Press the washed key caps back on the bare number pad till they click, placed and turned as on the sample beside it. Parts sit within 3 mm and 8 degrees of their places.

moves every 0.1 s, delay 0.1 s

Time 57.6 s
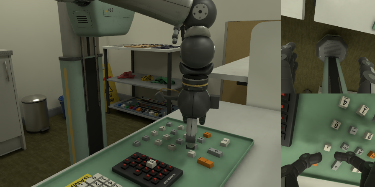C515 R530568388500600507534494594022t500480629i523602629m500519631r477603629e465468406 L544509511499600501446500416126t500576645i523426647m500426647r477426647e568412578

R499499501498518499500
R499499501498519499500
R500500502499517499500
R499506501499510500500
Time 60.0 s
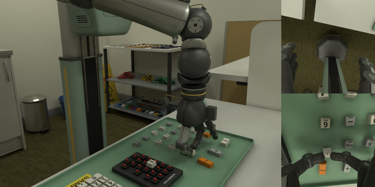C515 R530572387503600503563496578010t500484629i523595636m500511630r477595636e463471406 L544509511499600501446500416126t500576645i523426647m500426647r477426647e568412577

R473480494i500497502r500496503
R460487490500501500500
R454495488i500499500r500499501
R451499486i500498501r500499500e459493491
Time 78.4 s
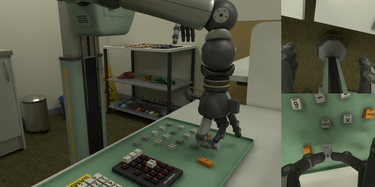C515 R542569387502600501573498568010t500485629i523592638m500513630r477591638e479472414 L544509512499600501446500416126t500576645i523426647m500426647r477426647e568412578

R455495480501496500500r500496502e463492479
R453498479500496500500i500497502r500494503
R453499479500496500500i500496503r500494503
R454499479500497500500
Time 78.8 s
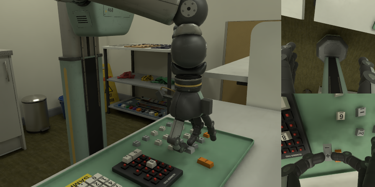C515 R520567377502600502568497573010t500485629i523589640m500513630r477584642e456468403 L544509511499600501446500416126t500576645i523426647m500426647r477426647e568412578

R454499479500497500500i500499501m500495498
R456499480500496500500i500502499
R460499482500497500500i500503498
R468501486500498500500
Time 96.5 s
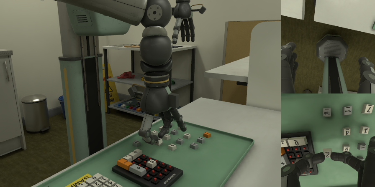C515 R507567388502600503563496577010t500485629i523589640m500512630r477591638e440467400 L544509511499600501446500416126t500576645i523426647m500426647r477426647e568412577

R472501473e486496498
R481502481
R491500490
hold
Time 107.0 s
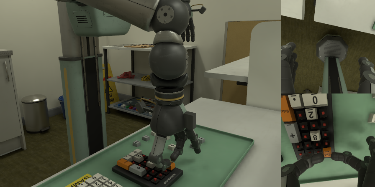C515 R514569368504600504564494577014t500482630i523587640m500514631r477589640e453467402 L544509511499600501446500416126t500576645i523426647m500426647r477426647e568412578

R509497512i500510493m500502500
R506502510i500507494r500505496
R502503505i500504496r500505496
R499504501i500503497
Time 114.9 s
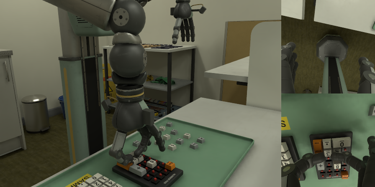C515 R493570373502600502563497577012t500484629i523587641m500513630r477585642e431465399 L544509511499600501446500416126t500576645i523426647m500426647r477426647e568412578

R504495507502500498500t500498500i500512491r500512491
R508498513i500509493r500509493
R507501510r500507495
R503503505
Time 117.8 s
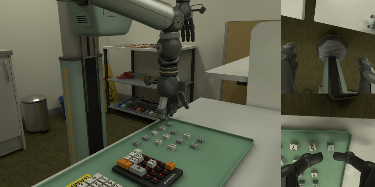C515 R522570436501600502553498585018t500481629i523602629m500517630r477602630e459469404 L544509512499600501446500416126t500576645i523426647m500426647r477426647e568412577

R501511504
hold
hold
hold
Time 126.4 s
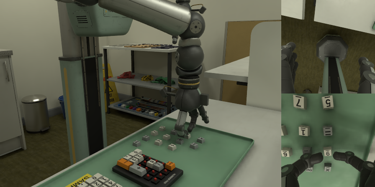C515 R533574414501600502557498582018t500481629i523602629m500517631r477601631e465470407 L544509512499600501446500416126t500576645i523426647m500426647r477426647e568412578

R499502501t500504500m500496500
Rt500499500m500499500
Rt500501499i500498502m500496498r500501499
Rt500502498i500495504m500495497r500497502
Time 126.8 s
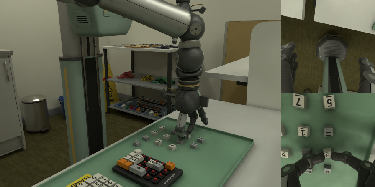C515 R532575414501600502555497583010t500484629i523602629m500512631r477600632e466471407 L544509512499600501446500416126t500576645i523426647m500426647r477426647e568412578

Ri500494505r500495504
R499498501t500503499i500494505m500495498r500495504
R499491501i500494505r500498502
R498483498i500493505r500499501
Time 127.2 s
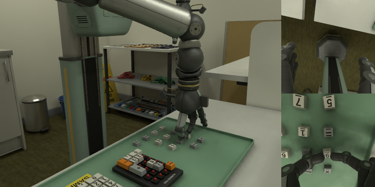C515 R532575414501600502555497583010t500484629i523597634m500511630r477593637e465471407 L544509511499600501446500416126t500576645i523426647m500426647r477426647e568412578

R491479488499501500500t500504498i500493504
R483480476500502500500i500493504r500499501
R476487466500502500500i500493504
R472495460500502500500
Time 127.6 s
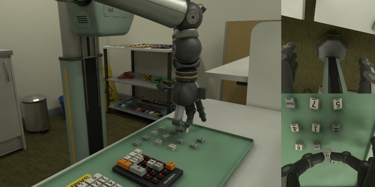C515 R528567406502600502557498582010t500484629i523588640m500511630r477592638e457466403 L544509512499600501446500416126t500576645i523426647m500426647r477426647e568412578

R470499458500503500500i500495503e477494493
R470499458500503500500
R471499457499503500500
R471500458499503501500
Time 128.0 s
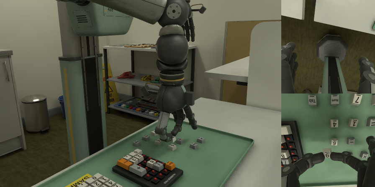C515 R515567388502600502560497580010t500484629i523582643m500511630r477591639e447464400 L544509511499600501446500416126t500576645i523426647m500426647r477426647e568412577

R472499461
R475499465499502500500
R480500472499502500500
R486501481
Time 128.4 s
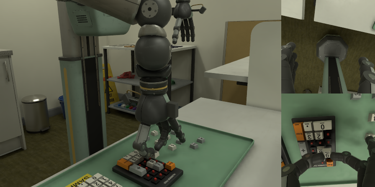C515 R503567371501600501563498578010t500484629i523582643m500511630r477591639e441464399 L544509511499600501446500416126t500576645i523426647m500426647r477426647e568412577

R493501490500501500500
R498500498
hold
hold
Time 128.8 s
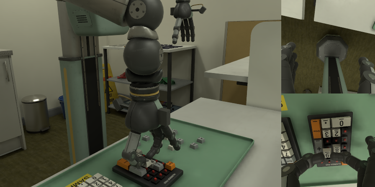C515 R500568367501600502564498577010t500484629i523582643m500511630r477591639e441465399 L544509511499600501446500416126t500576645i523426647m500426647r477426647e568412577

R499500502
R500502503500499500500
R500503503
R500504502
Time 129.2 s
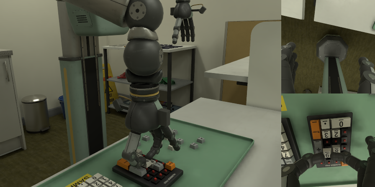C515 R500568367501600502563498578010t500484629i523582643m500511630r477591639e441465400 L544509511499600501446500416126t500576645i523426647m500426647r477426647e568412577

R500503501
R500501501
R499500501
hold
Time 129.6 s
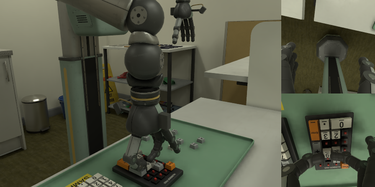C515 R501570367501600502563498578010t500484629i523582643m500511630r477591639e442466400 L544509511499600501446500416126t500576645i523426647m500426647r477426647e568412577

hold
hold
Rt500502499m500497499
R500498501501500499500t500499500m500499500
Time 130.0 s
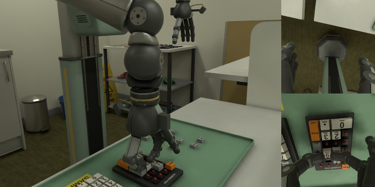C515 R500571367501600502563498578010t500484629i523582643m500511631r477591639e442466400 L544509511499600501446500416126t500576645i523426647m500426647r477426647e568412577

Rm500501500
R500497501
R499495501501500498500t500498500i500503499m500503500r500501499
R500492502503501497500t500497500i500511493m500505500r500506495
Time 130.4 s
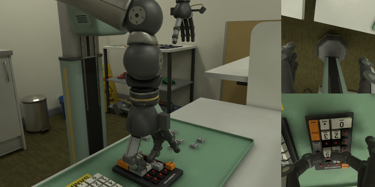C515 R501570367502600503563496578011t500484629i523582643m500512631r477591639e442466400 L544509511499600501446500416126t500576645i523426647m500426647r477426647e568412577

R504494507t500498500i500513491r500507494
R509498512i500513491r500509493
R507502511i500509493r500507494
R502503505i500506495
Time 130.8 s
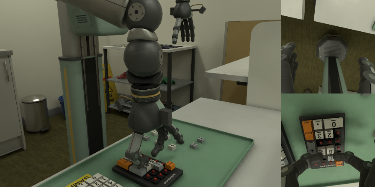C515 R503569370505600505563493577017t500482629i523596634m500516631r477600632e441466400 L544509511499600501446500416126t500576645i523426647m500426647r477426647e568412577

R499504501i500505496
R499505501i500503498
R499505501i500502499r500502498
R500506502i500501499
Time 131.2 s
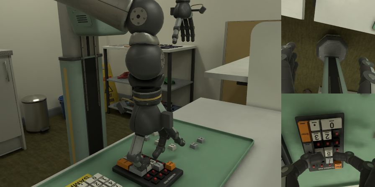C515 R503571370505600505563493577017t500482628i523602629m500517631r477598633e441467400 L543509511500600501446500416126t500576645i523426647m500426647r477426647e568412577

R500506502
Rr500505495
Rt500498503
Rt500498504
R500503503t500497504
R501496504t500497505
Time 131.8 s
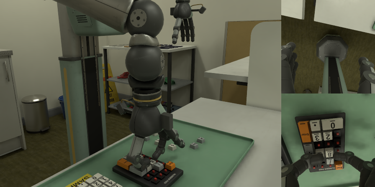C515 R503571370504600505564494577016t500483627i523603629m500517631r477598634e442467400 L544509512499600501446500416126t500576645i523426647m500426647r477426647e568412577

R504490506e502493500
R514490516500501500500t500498503
R525493527499502500500t500501499
R532497533499503501500
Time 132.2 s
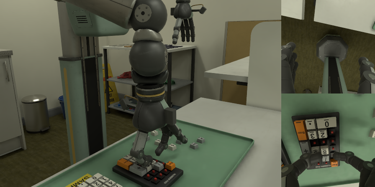C515 R508568375504600505564493576020t500480631i523603629m500517631r477598633e444465400 L544509511499600501446500416126t500576645i523426647m500426647r477426647e568412578

R535498535499503501500t500502498
R535499535499503501500
R535499536500503501500
R534499535500503501500e536503512
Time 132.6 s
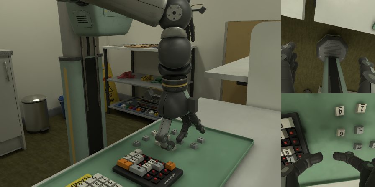C515 R523568389503600503568496573018t500481629i523603629m500517631r477598633e457467403 L544509511499600501446500416126t500576645i523426647m500426647r477426647e568412577

R534499535499503500500e536501513
R533502533499502500500
R527507529499502501500
R517513519
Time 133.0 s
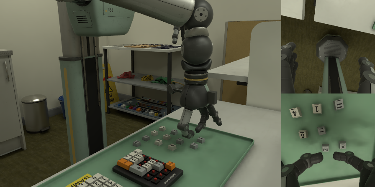C515 R536569401502600502570497571018t500481629i523603629m500517631r477598633e467468407 L544509511500600501446500416126t500576645i523426647m500426647r477426647e568412577

R507515508
R501511503
hold
hold
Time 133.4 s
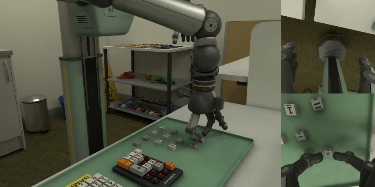C515 R541574406501600502571498570018t500481629i523603629m500517631r477598633e473472411 L544509511499600501446500416126t500576645i523426647m500426647r477426647e568412577

hold
R500501501t500502500m500498500
R500503500500498499500t500505500m500495500
R499503501m500495500
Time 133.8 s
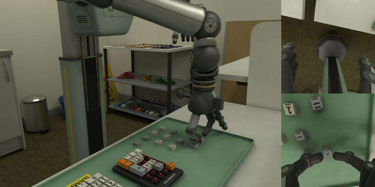C515 R541575406502600502571498571016t500482629i523603629m500516631r477598633e473472411 L544509512499600501446500416126t500576645i523426647m500426647r477426647e568412578

Rt500502500m500499500
R499499501t500501498i500498502m500497498r500504497
Rt500502498i500496504m500495497r500501500
Ri500494505r500497502
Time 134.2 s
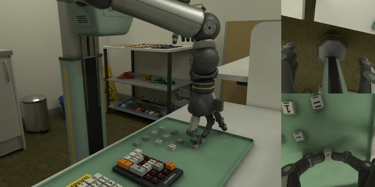C515 R541576406502600502570497571010t500485629i523602629m500513630r477598633e473472411 L544509512499600501446500416126t500576645i523426647m500426647r477426647e568412578

R499498501t500503499i500494505r500494505
R499490501i500494505r500495504
R497483498i500494505m500495498r500497502
R489479489i500493505
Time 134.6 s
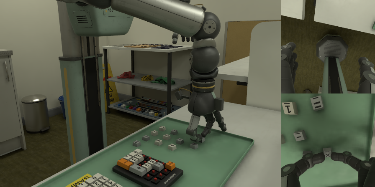C515 R541574406502600502570497572010t500485629i523596635m500512630r477594637e473471411 L544509512499600501446500416126t500576645i523426647m500426647r477426647e568412578

R480480478500499500500i500496503
R472487469500498500500r500497502
R468495464500497500500i500499501r500496502
R466499462i500500499r500496502
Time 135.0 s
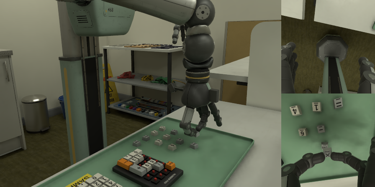C515 R534567398502600502569497573010t500485629i523591639m500512630r477591638e464467406 L544509512499600501446500416126t500576645i523426647m500426647r477426647e568412578

R466499461499498501500r500497502e480493493
R467499463499497501500t500504498r500496502
R466498462
R467499464500498500500
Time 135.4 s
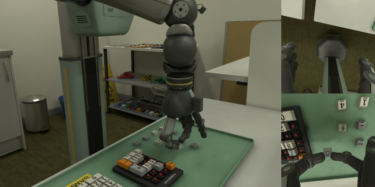C515 R519567381501600501566498575010t500485629i523587641m500512630r477586641e454465402 L544509511499600501446500416126t500576645i523426647m500426647r477426647e568412578

R470500468499498500500r500498501
R477501475499498500500
R484502483
R491500492
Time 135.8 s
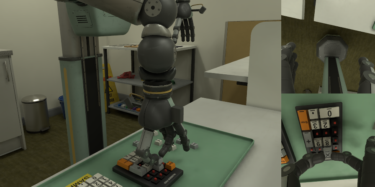C515 R505568366502600501563498577010t500485629i523586642m500512631r477583643e447465400 L544509511500600501446500416126t500576645i523426647m500426647r477426647e568412578

R496499498
hold
hold
R501501501
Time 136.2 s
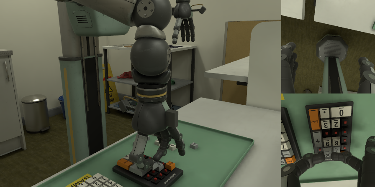C515 R504568364501600501563498577010t500485629i523586642m500512631r477583643e446465400 L544509511499600501446500416126t500576645i523426647m500426647r477426647e568412578

R502503501500499500500
R501503501
R500503501
R499503502
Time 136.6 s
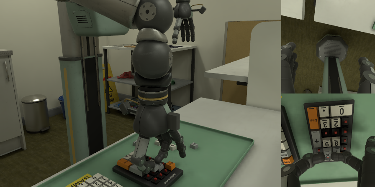C515 R505569364501600501563498578010t500485629i523586642m500512631r477583643e447466401 L544509511499600501446500416126t500576645i523426647m500426647r477426647e568412578

R499502502
hold
hold
hold
R500498501500500499500t500502499i500503498m500497499
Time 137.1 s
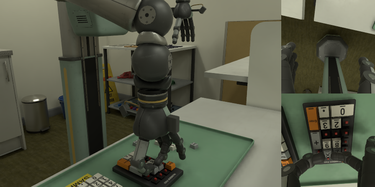C515 R504571364501600501563498578010t500485629i523586642m500512631r477583643e448466401 L544509511499600501446500416126t500576645i523426647m500426647r477426647e568412578

R500498501501500499500t500499500i500501500m500499500
Rm500501500
R499497502
R499495502502500499500t500498500i500503498m500503500r500504498
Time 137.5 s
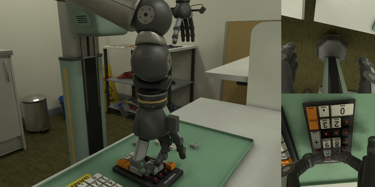C515 R505570364502600502563497578010t500485629i523586642m500512631r477583643e447466401 L544509511499600501446500416126t500576645i523426647m500426647r477426647e568412578

R500492502503501498500t500497500i500509494m500504500r500512493
R504494507502501498500i500510493r500513491
R508498513i500508494r500512491
R506501511i500506495r500509493
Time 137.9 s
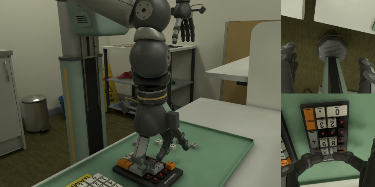C515 R506569367505600505563493577017t500482629i523596635m500516631r477595635e446466400 L544509511499600501446500416126t500576645i523426647m500426647r477426647e568412578

R502503505i500504496r500507495
R499504502r500504497
R499505501i500504497r500502498
R499505501i500503497
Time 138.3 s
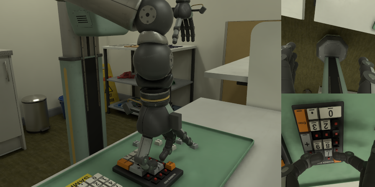C515 R507570368505600505563493577017t500482629i523596635m500517631r477602630e447467400 L544509511499600501446500416126t500576645i523426647m500426647r477426647e568412578

R500506502r500502498
R500506502t500498502i500504497r500504496
Rr500504496
Rt500498503i500504497
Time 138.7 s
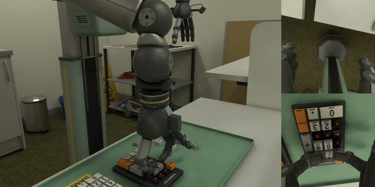C515 R507571367505600505564494577016t500483626i523598634m500517631r477600632e447467401 L544509512500600501446500416126t500576645i523426647m500426647r477426647e568412577

R500504502t500497504i500504496
R500503503i500504496
R500496506t500497505
R501489512501499500500t500497505
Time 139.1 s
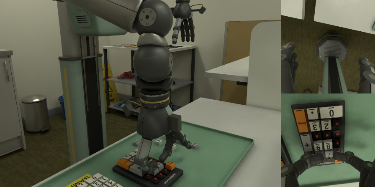C515 R507570368504600505563494577018t500481629i523602630m500517631r477600632e447467401 L544509511499600501446500416126t500576645i523426647m500426647r477426647e568412577

R503490528500498500500
R505493544499497500500t500501500e491494497
R505497554499496501500t500501498
R506498556499496500500t500502498
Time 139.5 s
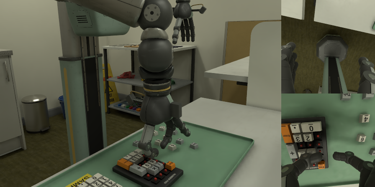C515 R509568385503600504560495580019t500480631i523602629m500517631r477600632e442465400 L544509511500600501446500416126t500576645i523426647m500426647r477426647e568412578

R507499556500496500500
R507500555500497501500
R507500556499497501500e516503503
R507499556499496501500e517500503
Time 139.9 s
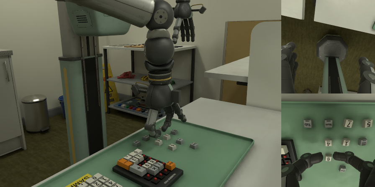C515 R512568408502600503556496583018t500481629i523603629m500517631r477600632e444466400 L544509511499600501446500416126t500576645i523426647m500426647r477426647e568412577

R506501554500496501500
R505505548500497501500
R504512533500498500500
R502517517
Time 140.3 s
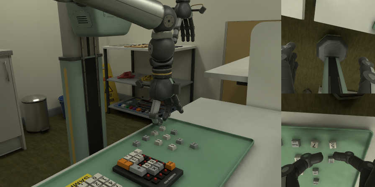C515 R515571428502600502552498585018t500481629i523603629m500517631r477600632e452469402 L544509512499600501446500416126t500576645i523426647m500426647r477426647e568412578

R500512506500499500500
R500504502
hold
R499499501
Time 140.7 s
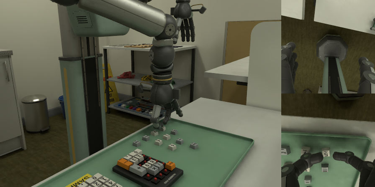C515 R515574429501600502551498586018t500481629i523603629m500517631r477600632e453471402 L544509511499600501446500416126t500576645i523426647m500426647r477426647e568412578

hold
hold
hold
R499499500
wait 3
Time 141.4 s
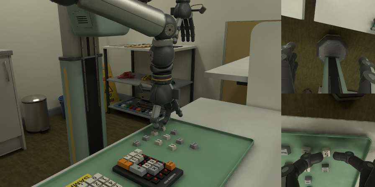C515 R515574429501600502551498586018t500481629i523603629m500517631r477600632e453470402 L544509511499600501446500416126t500576645i523426647m500426647r477426647e568412578

R500499499
R500499497500499500500
hold
R499500500
hold
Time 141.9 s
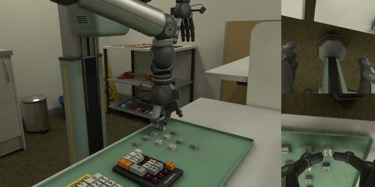C515 R515574428501600502550497586018t500481629i523603629m500517631r477600632e453470402 L544509511499600501446500416126t500576645i523426647m500426647r477426647e568412578

hold
R499501501t500502500m500498500r500503497
R499503501t500505500m500495500
Rm500495500
